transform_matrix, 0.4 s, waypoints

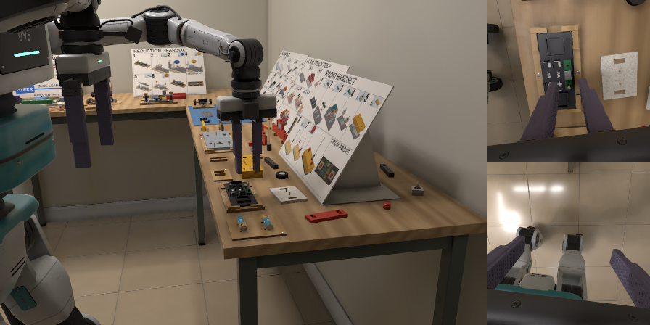R 279 -79 193, 0 0 -100, 0 -100 0, 128. L 552 146 79, 0 0 -100, 97 24 0, 31. Base. Camera 536 -840 401, 1 95 -30, 100 -1 -2
right matrix: 1.000 0.000 0.000 0.279 0.000 -1.000 0.001 -0.079 0.000 -0.001 -1.000 0.193; gripper: 0.128
left matrix: -0.241 0.970 0.001 0.552 0.970 0.241 -0.004 0.146 -0.004 0.000 -1.000 0.079; gripper: 0.031
base: 0.000 0.000 0.000

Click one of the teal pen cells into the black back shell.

right matrix: 1.000 0.000 0.000 0.279 0.000 -1.000 0.001 -0.079 0.000 -0.001 -1.000 0.192
left matrix: -0.666 0.746 0.002 0.561 0.746 0.666 -0.003 0.095 -0.003 0.000 -1.000 0.069; gripper: 0.064
